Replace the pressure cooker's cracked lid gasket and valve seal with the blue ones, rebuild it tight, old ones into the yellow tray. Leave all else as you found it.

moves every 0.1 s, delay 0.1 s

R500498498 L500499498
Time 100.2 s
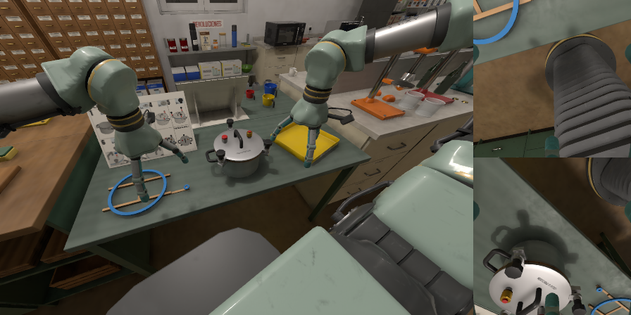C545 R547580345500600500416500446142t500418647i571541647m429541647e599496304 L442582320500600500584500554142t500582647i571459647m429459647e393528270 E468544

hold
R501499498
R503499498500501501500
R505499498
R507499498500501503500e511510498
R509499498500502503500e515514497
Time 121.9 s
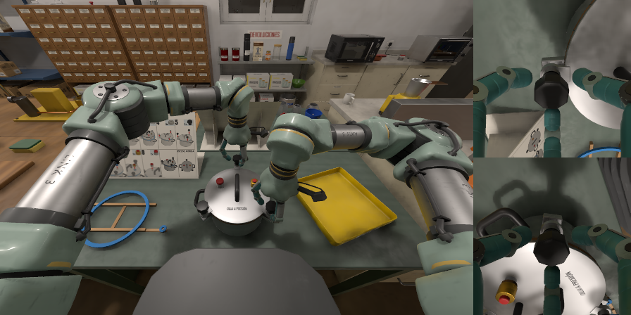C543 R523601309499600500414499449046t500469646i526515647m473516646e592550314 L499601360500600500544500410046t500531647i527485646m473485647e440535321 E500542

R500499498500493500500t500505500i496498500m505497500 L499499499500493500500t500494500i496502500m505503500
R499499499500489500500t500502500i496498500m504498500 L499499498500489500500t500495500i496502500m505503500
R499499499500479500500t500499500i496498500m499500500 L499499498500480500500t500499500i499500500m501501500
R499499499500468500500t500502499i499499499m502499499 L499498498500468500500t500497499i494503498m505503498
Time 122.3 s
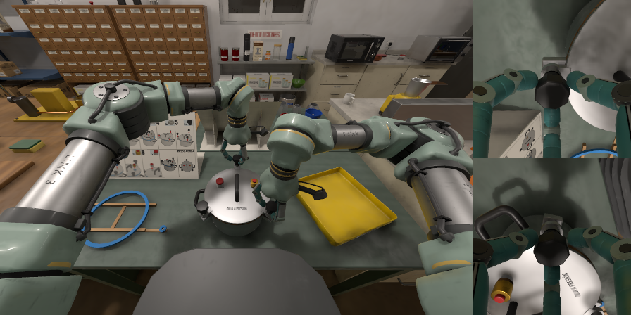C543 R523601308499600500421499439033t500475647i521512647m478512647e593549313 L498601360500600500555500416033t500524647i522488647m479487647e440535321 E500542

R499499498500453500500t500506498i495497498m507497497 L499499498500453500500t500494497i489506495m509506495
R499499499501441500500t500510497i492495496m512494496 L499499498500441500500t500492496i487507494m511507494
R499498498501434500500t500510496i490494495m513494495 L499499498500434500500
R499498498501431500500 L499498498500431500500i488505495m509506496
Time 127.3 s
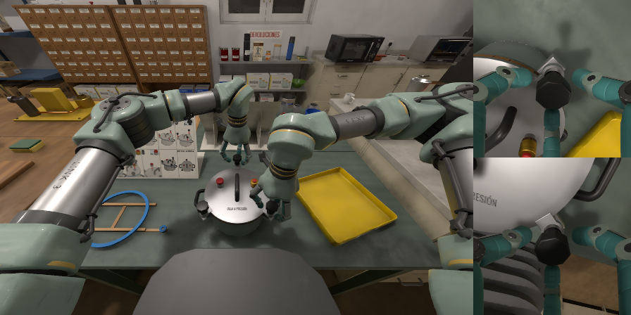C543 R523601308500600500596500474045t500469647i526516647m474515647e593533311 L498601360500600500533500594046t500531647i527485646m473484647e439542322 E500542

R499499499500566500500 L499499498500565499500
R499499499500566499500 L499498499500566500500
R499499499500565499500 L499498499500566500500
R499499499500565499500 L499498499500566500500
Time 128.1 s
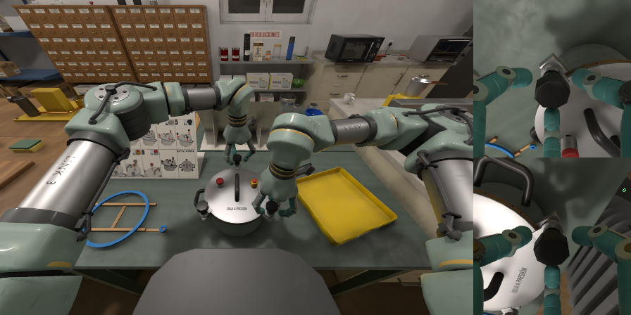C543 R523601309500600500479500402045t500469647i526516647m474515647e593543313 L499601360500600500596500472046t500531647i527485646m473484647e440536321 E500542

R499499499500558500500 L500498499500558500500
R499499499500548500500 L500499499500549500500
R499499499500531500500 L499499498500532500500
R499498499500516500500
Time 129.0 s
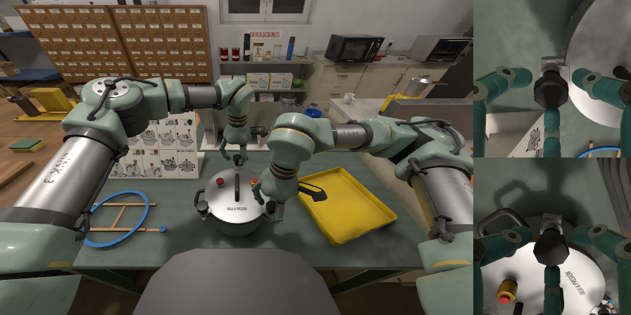C543 R523601309499600500414499449045t500469647i526516647m474515647e593549314 L499601360500600500544500410046t500531647i527485646m473484647e440533321 E500542

R499499499500493499500t500505500i495497500m504497500 L499499499500493500500t500495500e500507501
R499499499500489499500t500505500i495497500m505497500 L500498498500489500500t500495500i496502500m505503500
R499499499500479500500t500505500m505498500 L500499498500479500500t500499500i499500500m501501500
R499499499500468500500t500502499i497498499m503499499 L499499498500468500500t500496499i495503498m505503498
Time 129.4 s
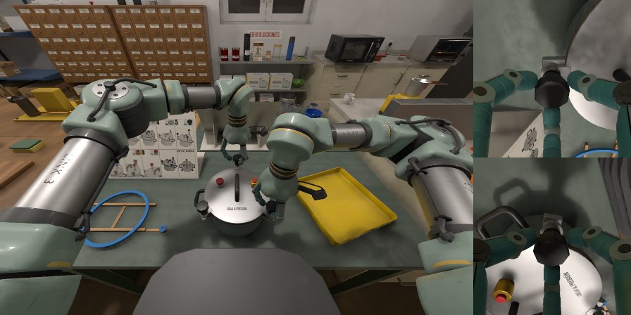C543 R523601309500600500419500442033t500475647i521512647m478512647e592548314 L499601360500600500552500414033t500525647i522488647m478488647e440535321 E500542

R500499498500453500500t500506497i492495496m508496496 L499499498500453500500t500494497i490505496m509505496
R499499498500442500500t500511495i486491492m514492492 L499498499500441500500t500495498i493504497m507504497
R499498498500434500500t500513495i484490492m516491492 L499498499500434500500t500495497i491504496m507505496
R499498499500431501500t500512495 L499498499500431500500t500494498i489504496m509506496
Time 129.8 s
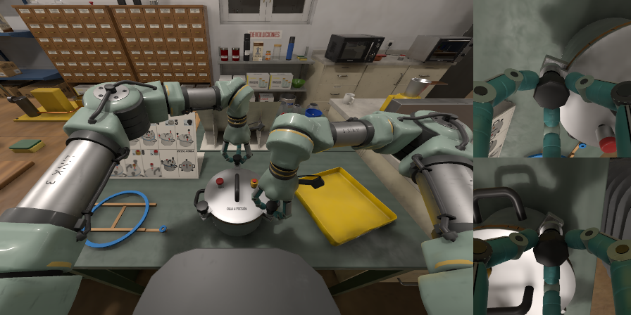C543 R523601308500600499460499408030t500476646i519511646m480511646e593544313 L499601360500600500588499453031t500523646i521489646m480488646e440536321 E500542

R499498499501430501500i486492493 L499498498501431500500t500492497i488505495m510507495
R499498499501430501500 L499498498500430500500t500491496i486506494m512507494
R499498498501430500500i486491493 L499498498500430500500t500490496i485507493m514508493
R499498498500431500500 L499498498500430500500t500489495i484507492e502512502
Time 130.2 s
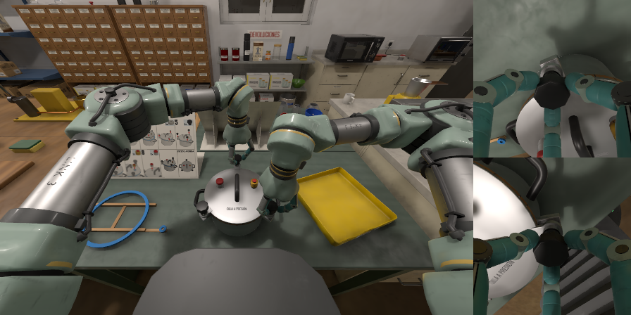C543 R523601308499600500529500404030t500477646i519511646m480511646e593540312 L498601360500600500598500521030t500523646i521489646m480489646e439537321 E500542

R499498498500431500500 L499498498500431501500
R499498498500431500500 L499498498500431500500t500490496
R499498498500430500500 L499498498500430500500
R499498498500430500500 L499498498500430500500
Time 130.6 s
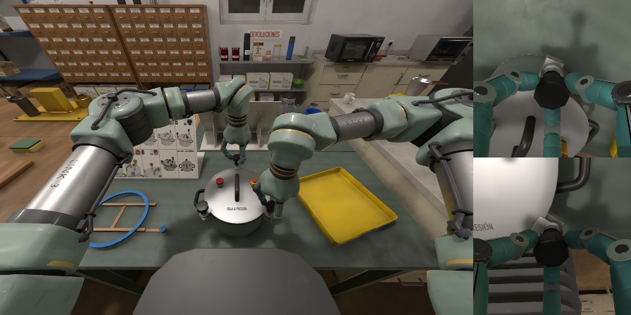C543 R524601308500600500589500454030t500476646i519511646m480511646e593534311 L499601360500600500553500585030t500523645i520489646m480489646e439540322 E500542

R499498498500430500500e498484497 L499498498500430500500
R499498498500430500500 L499498498500430500500
R499498498500430500500 L499497498500430500500
R499498498500430500500 L499498498500430500500e502514501
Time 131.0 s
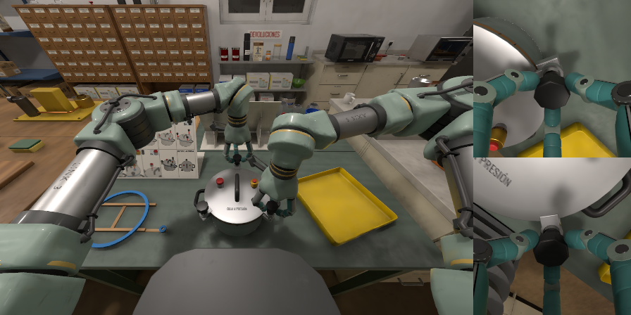C543 R524601308500600500595500532030t500476646i519511646m480511646e592529310 L499601360500600500475500597030t500523646i520489646m480489646e438543322 E500542

R499498498500431500500 L499498498500431500500
R499498497500431500500 L499498498500431500500
R499498497500431500500 L499498498500431500500
R500498498500430500500 L499497498500430500500
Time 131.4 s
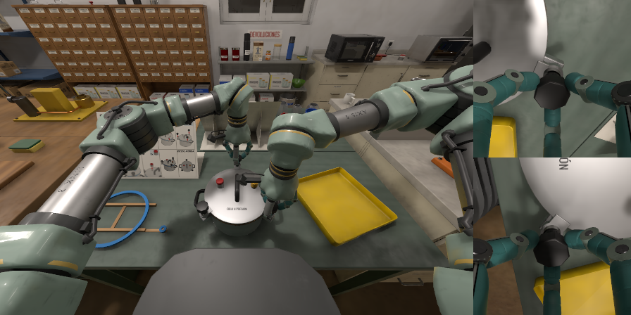C543 R523601308500600500533500594030t500477646i519511646m480511646e591524309 L499601360500600500409500540030t500523646i520489646m480489646e439548322 E500542

R500498498500430500500 L499498498500430500500
R500498498500432500500 L500498498500431500500e506516501
R500498498500438500500 L500498498500438500500
R500498498500448500500 L500498498500448500500
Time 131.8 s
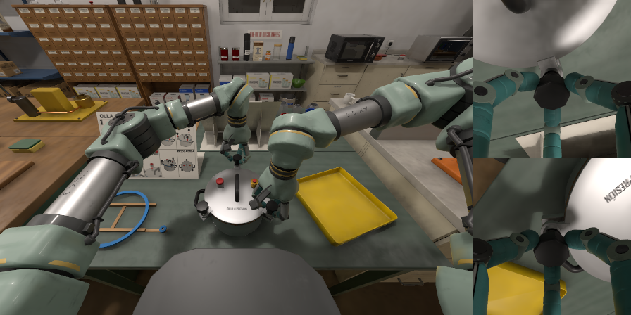C543 R523601308500600500456500590030t500477646i519511646m480511646e590521308 L499601360500600500407500462030t500523646i520489646m480489646e440553323 E500542

R500498498500466500500 L500497498500467500500t500494498i490504496m510505496
L499498498500483500500
hold
hold
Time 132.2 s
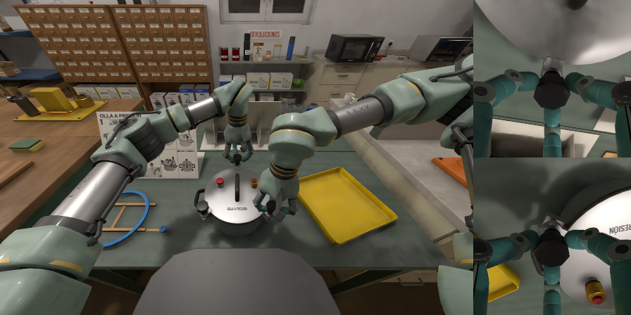C543 R523601308500600500426500567030t500477646i519511646m480511646e590520308 L499601360500600500428500431030t500523646i520489646m480489646e440554323 E500542

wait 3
L500497498
hold
hold
R500498498500502500500t500506498i493495497m508495497 L500497498500502500500t500497499i494502498m505503498
R500498498500505500500t500501500i499500500m501500500 L500497498500505500500t500499500i499500500m501500500
R500498498500515500500t500498500i501501500m499501500 L500497498500514500500t500501500i501499500m499499500
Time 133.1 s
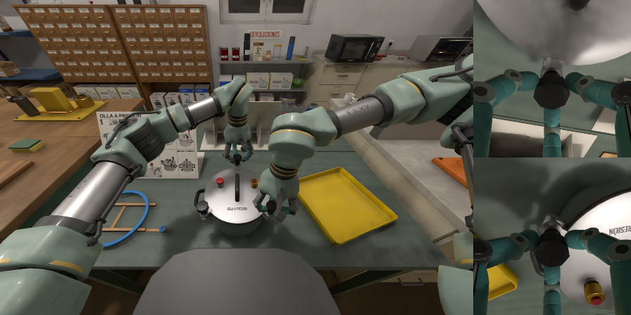C543 R523601308500600500426500567031t500476646i520512646m479512646e590520308 L499601360500600500427500432031t500523646i521488646m479488646e440554323 E500542

R500498498500526500500t500497500i502501500m498501500 L500498498500526500500t500503500i503499500m498498500
R499499499500542500500t500496500i503502500m497501500 L500498498500542500500t500504500i504499500m498498500
R499499499500554500500t500496500i505503500m495501500 L499499499500554500500t500505500i505498500m496497500
R499499500500562500500t500496500i505503500m496502500 L499499499500561500500t500504500i504498500
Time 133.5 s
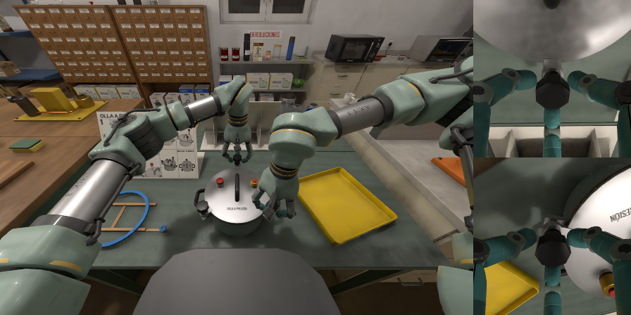C543 R523601308499600500458500591039t500472646i523514647m476514647e591522309 L499600360500600500406500466039t500527646i524487646m476486647e440551323 E500542

R499499499500564500500 L499499499500564500500t500503500
R500499499500565500500e501508502 L499499499500565500500i501499500
R500499499500565500500t500499501 L499499499500565499500t500501500
R500499499500566500500 L499499498500565499500e500494500
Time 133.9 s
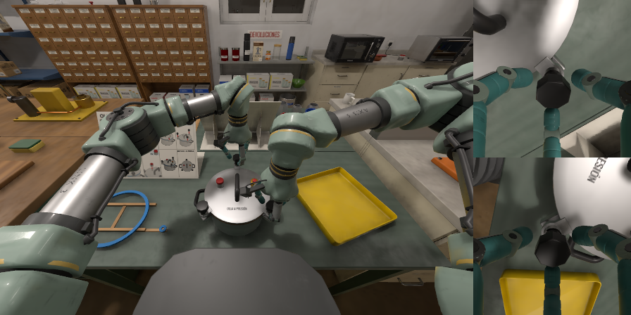C543 R523601308500600500522500598045t500470646i526516647m473516647e591524309 L499600360500600500405500530045t500530646i526485646m474484647e439548323 E500542

R499499499499566500500 L499498498500565500500
R499499499499566500500 L499499498500566500500
R499499499500565500500 L499499499500566500500
R500499498500565499500 L500499499500566500500
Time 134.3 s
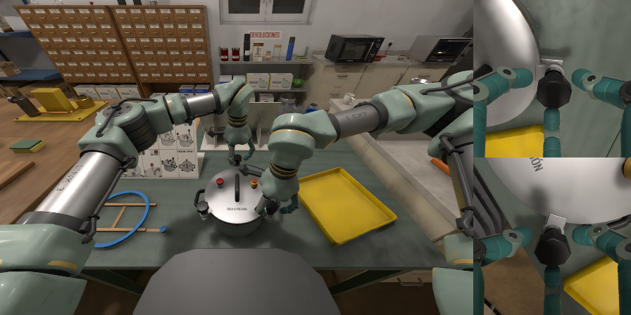C543 R523601309499600499588501547046t500469647i527516647m473516647e592529310 L499601360500600500460500592045t500530646i526485646m473484647e439545322 E500542

R499498498500565499500 L499498499500565500500
R499499498500566500500 L499498498500565500500
R499499499500566500500 L499498498500565500500
R499499499500565500500 L500499499500565500500
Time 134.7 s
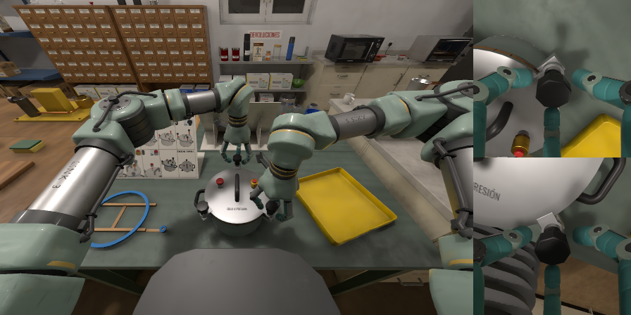C543 R523601308499600500596500474046t500469647i527516647m473516647e593533311 L499601360500600500533500594045t500530646i526485646m473484647e439541322 E500542

R499498499500565500500 L500499499500565500500
R499499499500565499500 L499499499500565499500
R500499499500566499500 L499499498500566499500e502498500
R499499499500565500500 L499498498500566499500
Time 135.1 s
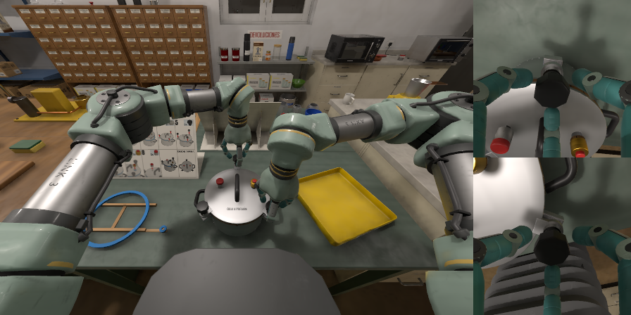C543 R523601308500600500560500420046t500469647i527516647m473516647e593536312 L499601360500600500584500554045t500530646i526485646m473484647e439538322 E500542

R499499499500565500500 L499498499500566500500
R499499498500565500500 L499498499500565500500
R500499499500566500500 L499498499500565500500
R500499499500566500500e499514502 L499499498500565500500
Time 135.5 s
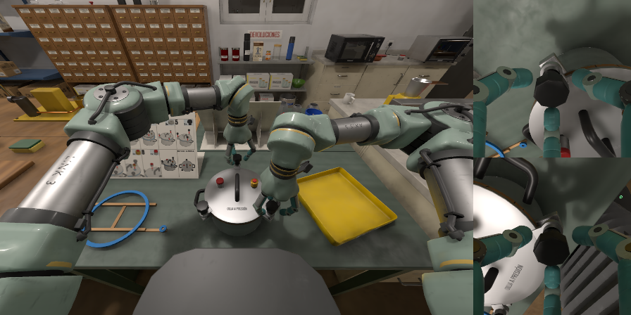C543 R523601308500600500489500401046t500469647i527516647m473516647e593541313 L499600360500600500598500481045t500530646i526485646m473484647e440536321 E500542

R499499499500564500500 L499499499500564500500
R499498499500558500500 L499499498500558500500
R499499498499548500500 L499499499500549500500
R499499499499532500500 L499499498500532500500
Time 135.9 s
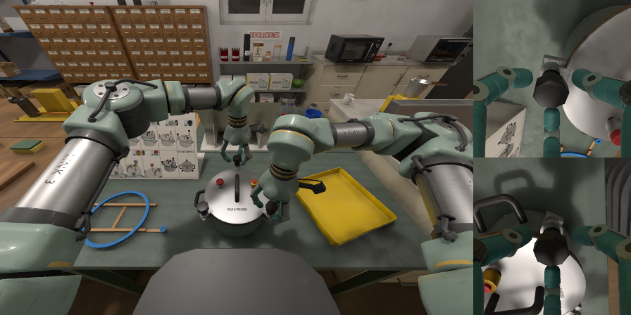C543 R523602309499600500422500438046t500469647i527516647m473516647e593548313 L499601360500600500556500417045t500530646i526485646m473484647e440534321 E500542

R499499499
hold
L499498499
hold
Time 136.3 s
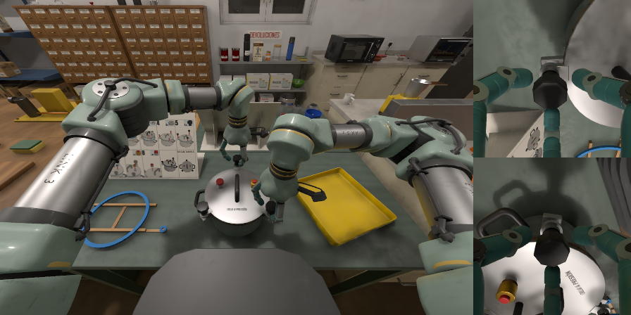C543 R523602309499600499414499449046t500469647i527516647m473516647e593549313 L499601360500600500544500410045t500530646i526485646m473484647e440534321 E500542

Rt500505500i496498500m504497500 Lt500497500i497502500m504502500
R499499498501498499500t500506500i496497500 L500499499500499499500t500491500i496502500m504503500
R499499499501497499500t500506500i496497500m504497500 L500499499500497499500t500496500m504503500
R499499499500493500500t500506500i496497500m505497500 L499499499500494500500t500496500i496502500m504503500
R499498499500489500500t500501500i496497500m505497500 L499499499500489500500t500497500i496502500m504503500
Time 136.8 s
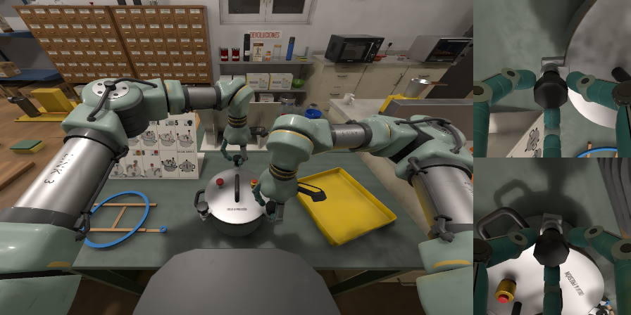C543 R523602309500600500415500447035t500475647i522513647m478513647e592548314 L499601360500600500547500412035t500525646i523487646m478487647e440534321 E500542

R500498499500479500500t500503499i498499499m502499499 L499499498500479500500i496502500m504502500e502506501
R499499498500468500500t500507497i494497497m507496497 L499499498500467500500t500498499i497502498m504502498
R499499498500453500500t500511496i490494495m511495495 L499499498500453500500t500494497i491505496m510506495
R499498498500441500500t500510496m512495495 L499499498500441500500t500489495i484507493m515510492
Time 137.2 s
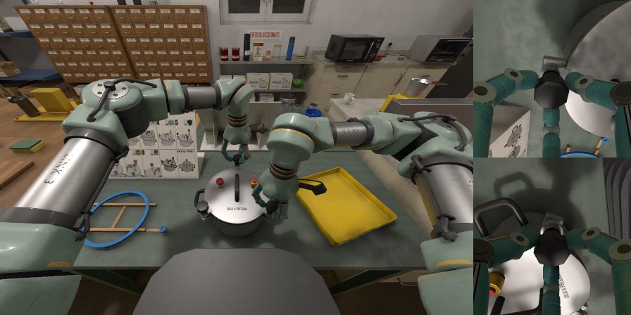C543 R523601309500600500431500427031t500476647i520512646m479511647e593546313 L499601360500600500567500426032t500523646i522489646m480487647e440534321 E500542

R499498498500434500500t500511496i491493496m512495495 L499498498500434500500i483507492m515511492
R499498498500431500500 L499498498500431500500
R499498498500431500500i490493495m512495494 L499498498500431500500i484506493e501510502
R499498498500430500500t500511495i489492495m513494494 L499498498500430500500
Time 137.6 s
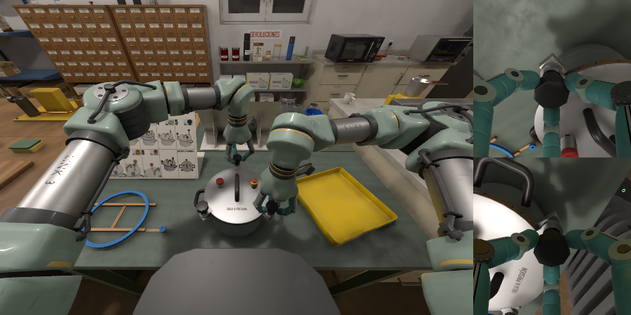C543 R523601308500600499499499400030t500477647i520512646m480511646e593541312 L499601360500600500600500491029t500522646i521490646m481488646e440535321 E500542

R499498498500430501500t500512495i487491494m515493493 L499498498500430500500t500489495i484505493
R499498498500430501500t500513494i486491493 L499498498500430500500
R500498498500431501500 L499498498500430501500
R500498498501431500500m515492493 L499498497500431501500e503511502
